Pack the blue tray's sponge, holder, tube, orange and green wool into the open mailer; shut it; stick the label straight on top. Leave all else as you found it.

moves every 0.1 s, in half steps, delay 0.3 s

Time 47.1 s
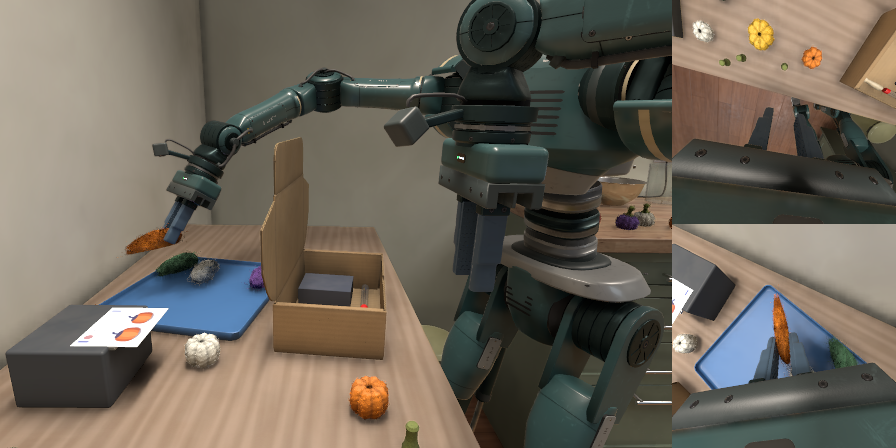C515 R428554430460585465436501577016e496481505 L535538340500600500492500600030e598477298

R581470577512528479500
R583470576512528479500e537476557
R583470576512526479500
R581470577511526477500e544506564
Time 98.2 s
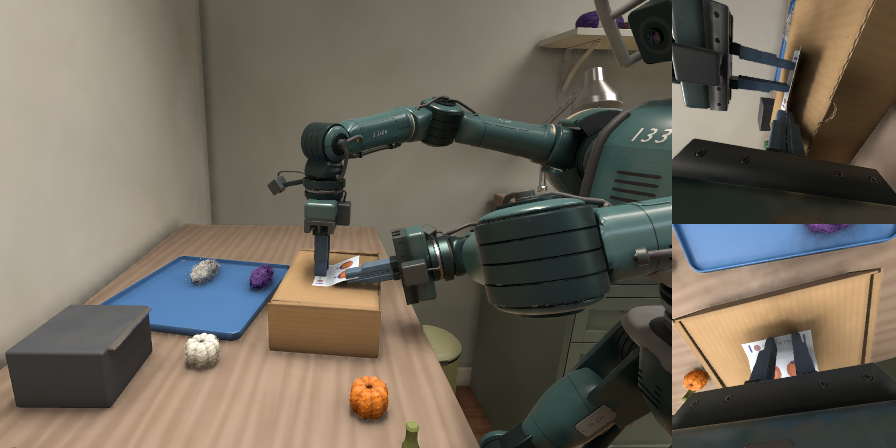C515 R497564411499600500509500600023e553501461 L507562400404526510526597497000e542526325

hold
L499500498
R501514502 L498498484e502488489
R501512502 L496496468
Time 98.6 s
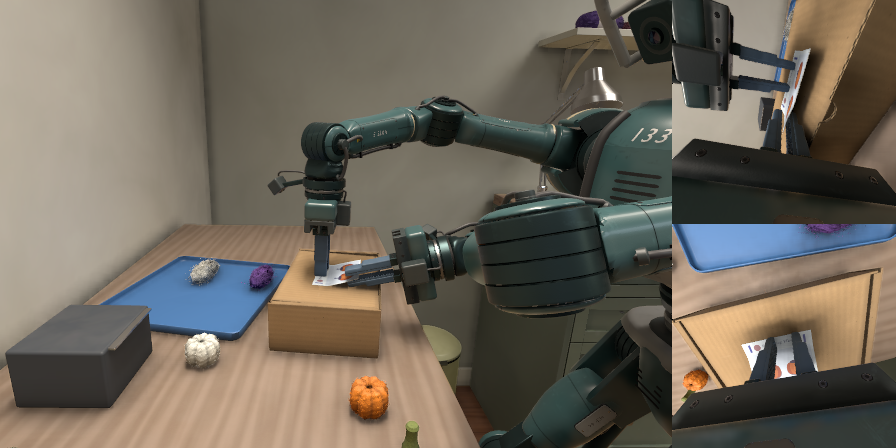C515 R497564411499600500509500600023e553501461 L507562400404526510526597497008e542526325

L493496453
R500508500 L493500446
R500498500 L495512462
R504488499 L497522485
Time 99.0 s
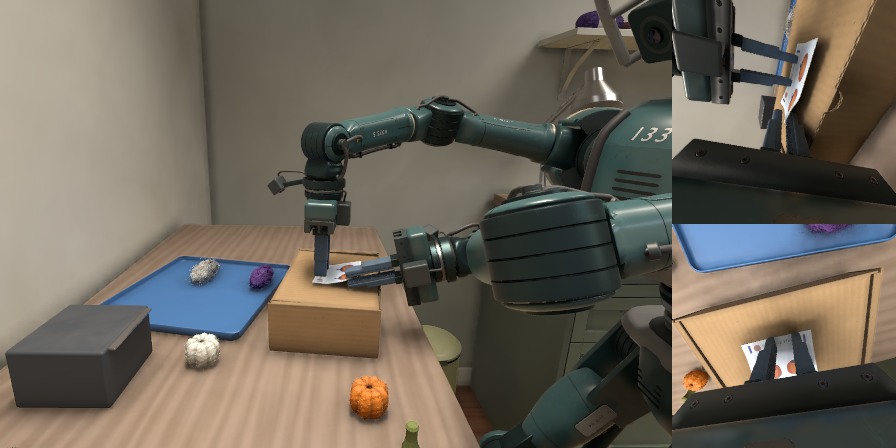C515 R497564411499600500509500600023e553501461 L507561395404526510526597497008e543523319

R524488500 L499516496
R540496498 L500516497
R529512496
R510522497
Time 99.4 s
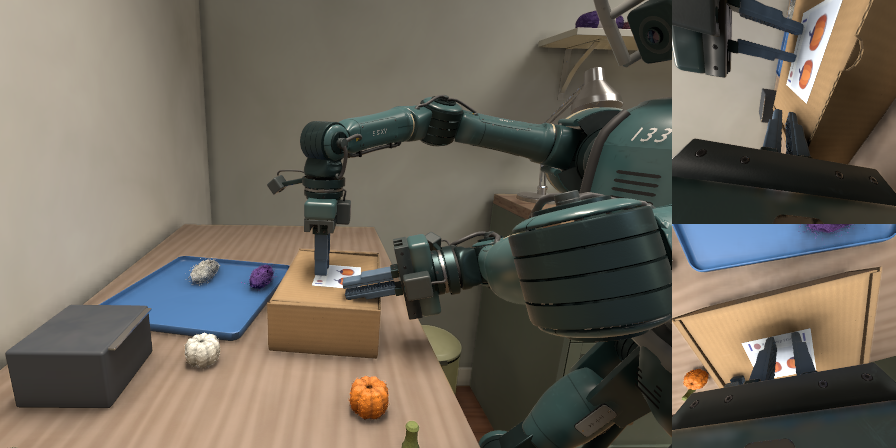C515 R498562411500600500509500600023e554499463 L506563389404525510525597498007e544524314

R500516500
R503510500
R523510498
R544510493
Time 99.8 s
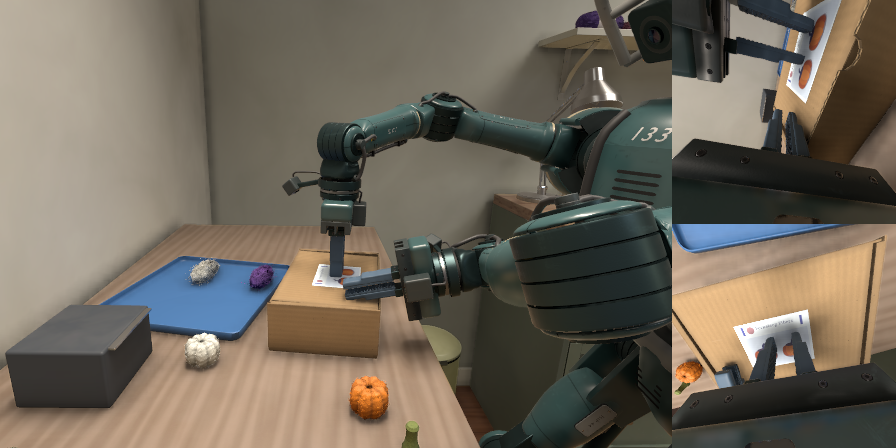C515 R504564411499600500509500600023e554499466 L506563389403524510524597498007e544524314

R536510481
R512510469499500496500
R502510459
R495510459
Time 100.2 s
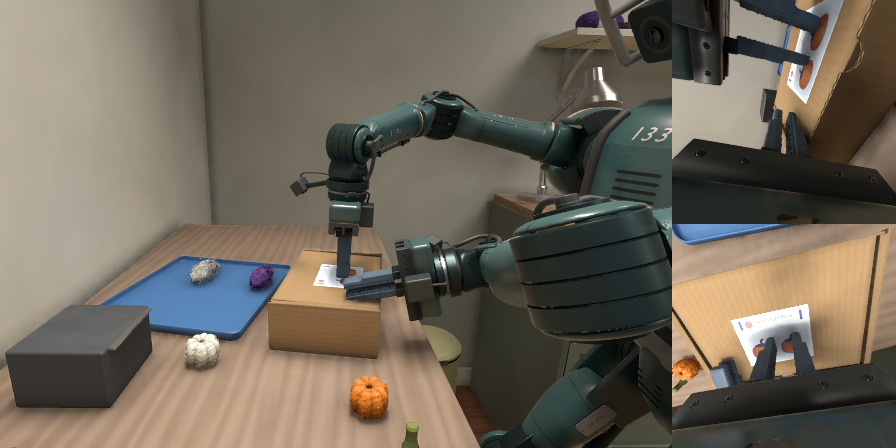C515 R509564410498600500509500600022e555497468 L507562389403524510524597498007e545524314

R474508474
R450508489
R437508501
R438508510
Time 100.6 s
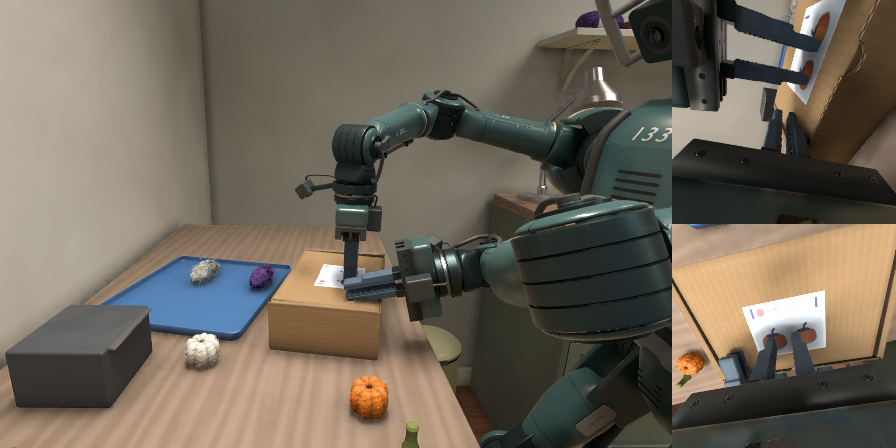C515 R509564404500600500510500600022e553499461 L506563388403524509524597498007e545524314

R459508522
R483508535 L504516499498500494500
R493508545
R497504544 L503510498
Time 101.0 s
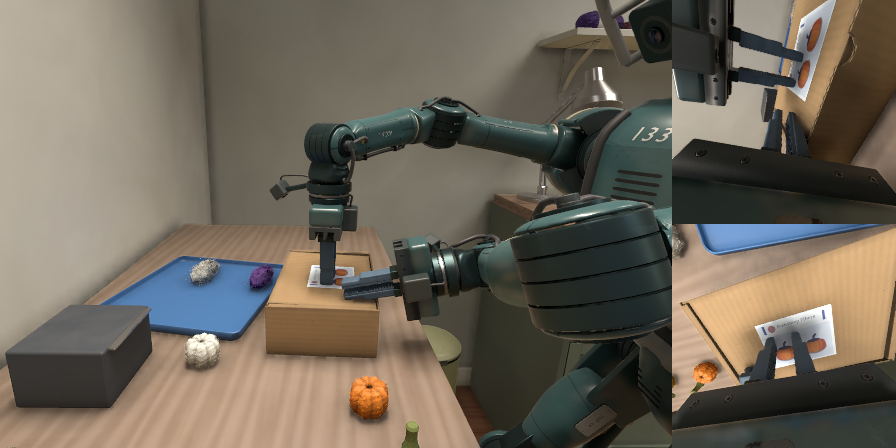C515 R498564403501600499509501600022e552503454 L506562389403523510523597498007e544524314

R498484531 L503488498
R498462514 L502466496e499470498
R500466500 L500466500e498472497
L500486500
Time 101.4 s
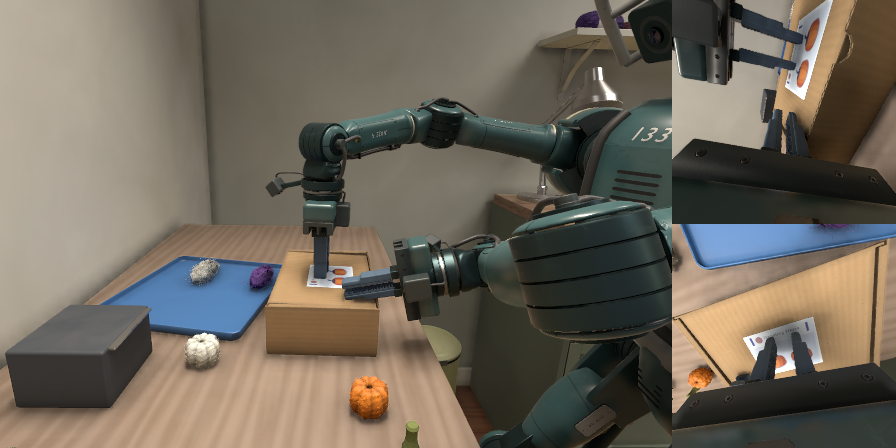C515 R497564411500600499509501600023e553501461 L506562389404524510524597498008e544523313

hold
hold
R500488500501498502540 L501490494500500500540
R498476504500494500540 L502476489500500500540
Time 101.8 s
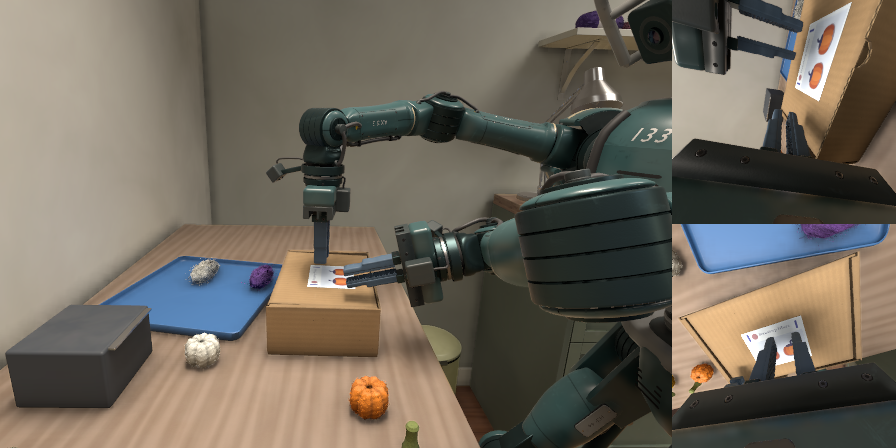C515 R497558412500600499509501600023e553499461 L506557388404526509526597497008e544520313

R497460512500492500540 L499458478500500497540
R496450525500492500534 L499446468499498496540
R501446542500492500500 L501442460500496490539
R505448558e515466541 L501446454500496483500e528452447
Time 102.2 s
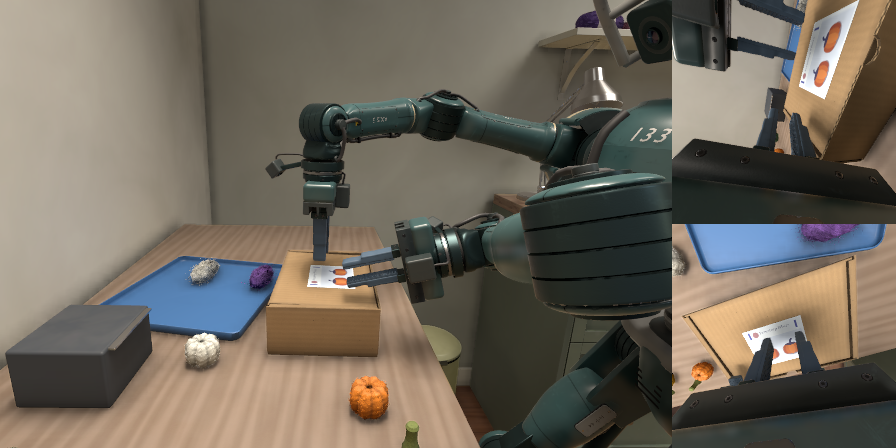C515 R497555412500600500506500600041e554497461 L506554387404526509526597497027e546517309

R508454561500498500500 L501452450500496476500
R510464557 L502458449499494471500
R506474542 L503464453499492471500
R503484528 L502470459498494474500
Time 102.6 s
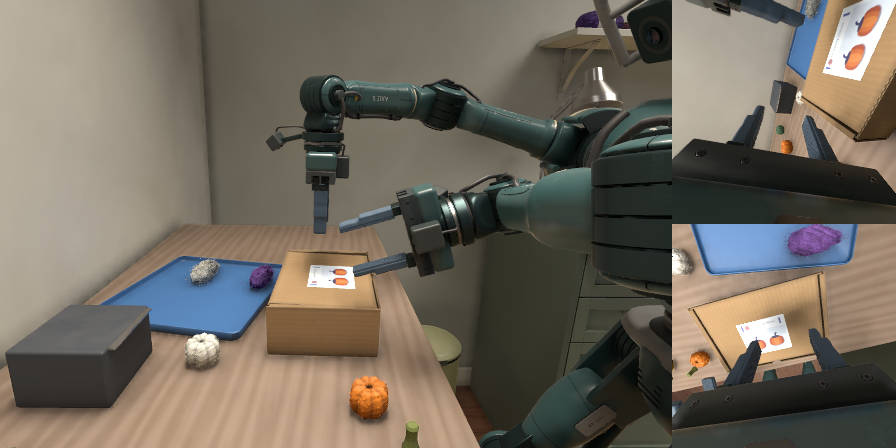C515 R497543422500600500502500600070e557490469 L506541377407536507536593498063e552507298

R502494513 L502480469499496481500
L502486479499498488500
R500500500
hold
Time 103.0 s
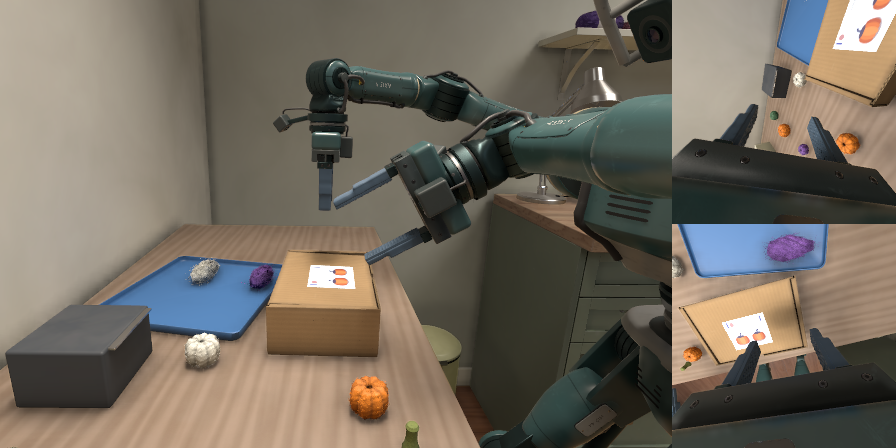C515 R498538431500600500502500600070e559488475 L507533367416554502554584499070e558501290

hold
hold
hold
hold
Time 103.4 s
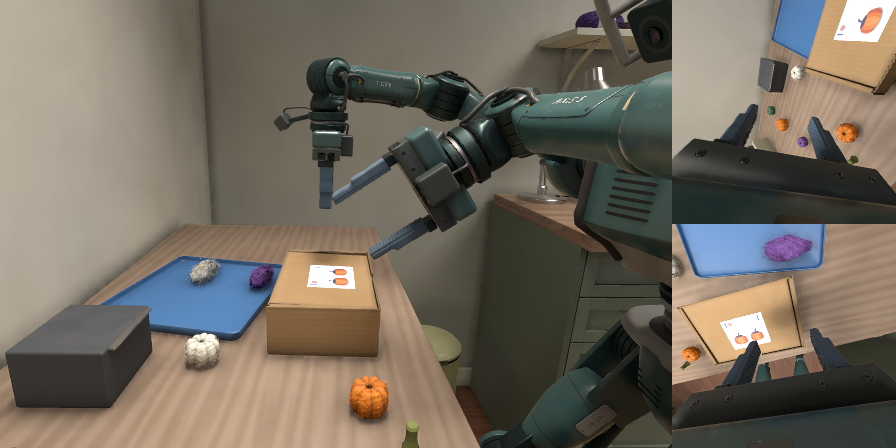C515 R498538431500600500502500600070e559488475 L507532366418557502557582499070e559501290

hold
hold
hold
hold
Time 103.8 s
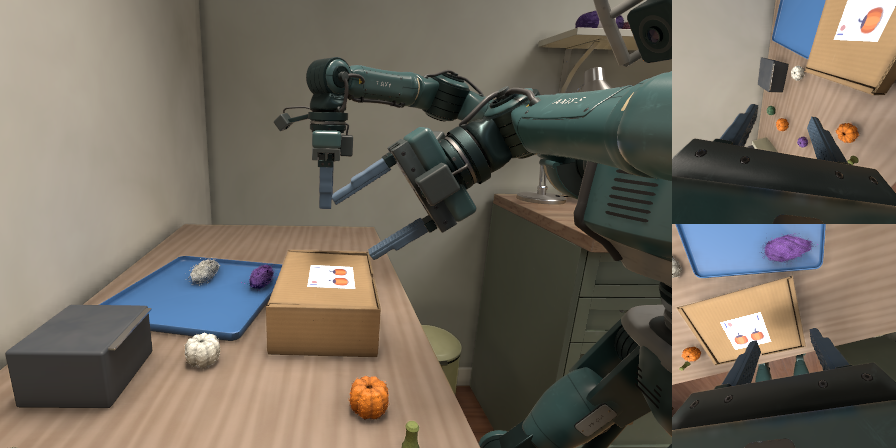C515 R498538431500600500502500600070e559488475 L507532366418557502557582499070e559501290

hold
hold
hold
hold
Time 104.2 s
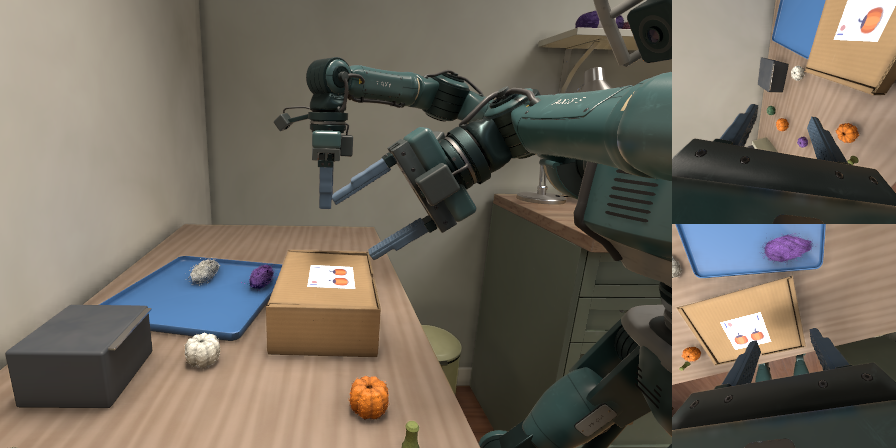C515 R498538431500600500502500600070e559488475 L507532366418557502557582499070e559501290

done
